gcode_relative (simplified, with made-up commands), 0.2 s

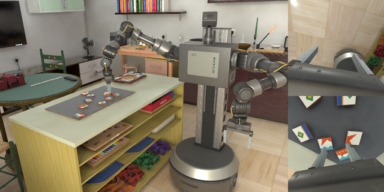R 427 -586 804, -1 0 -100, -67 -75 0, 61. L 480 344 685, 0 0 -100, 0 -100 0, 110. Base. Camera 1676 592 1375, -77 -54 -34, -56 83 -3

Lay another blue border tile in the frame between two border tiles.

T1 G91 G1 X43.0 Y12.4 Z-3.7 A-0.1 B0.0 C2.6 S60.9
